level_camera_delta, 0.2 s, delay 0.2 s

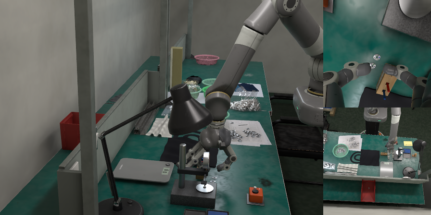R 206 730 1452, 0 100 0, -100 0 -9, 23, tips 0 -24 158, 30 123 159, 0 22 161, -30 125 157. Camera 779, 1 32 95, 100 -2 0

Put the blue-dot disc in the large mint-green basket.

R500514499500500500501t500500500i500502498m500500500r500500500
